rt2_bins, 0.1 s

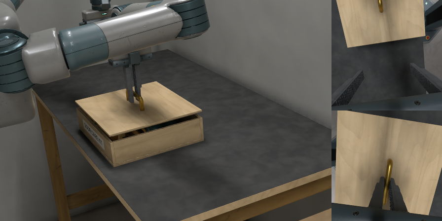R 455 27 128, 0 0 -100, 100 2 0, 14. L 460 272 208, 0 0 -100, -100 -2 0, 128. Base. Camera -83 -1499 741, 36 85 -38, 90 -42 -9

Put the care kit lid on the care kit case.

0 128 128 126 128 128 128 255 128 128 128 128 128 128 0 128 128 128
